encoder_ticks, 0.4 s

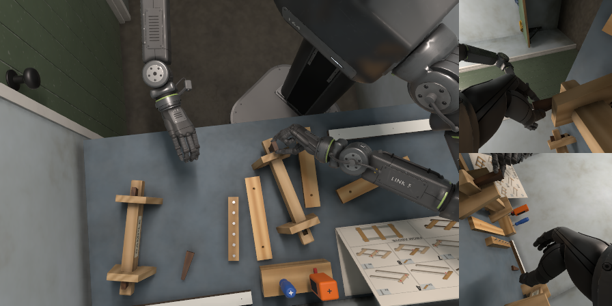R joints 22 52 -56 105 138 -19 -119, 451 -81 151, 50 50 -71, 1 81 58, 58, tips 13 4 105, 18 75 106, 4 75 105, -11 75 102, -23 75 92. L joints 13 69 -76 136 -30 -8 -5, 278 78 153, 75 -38 -54, 41 91 -8, 8, tips 12 -24 104, 13 -52 105, 5 -38 52, -9 -36 47, -18 -35 43. Torso joints 841. Base. Camera 474 100 1062, -10 -10 -99, -70 71 0
2297,2634,1412,3239,3619,1827,690,58,13,4,105,18,75,106,4,75,105,-11,75,102,-23,75,92,2198,2832,1186,3597,1712,1959,1993,8,12,-24,104,13,-52,105,5,-38,52,-9,-36,47,-18,-35,43,841,0,0,2048

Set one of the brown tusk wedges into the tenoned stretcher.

2297,2635,1412,3240,3618,1827,690,58,13,4,105,18,75,106,4,75,105,-11,75,102,-23,77,91,2197,2831,1186,3597,1711,1959,1992,7,12,-24,104,13,-52,105,5,-38,52,-9,-36,47,-18,-35,43,841,0,0,2048
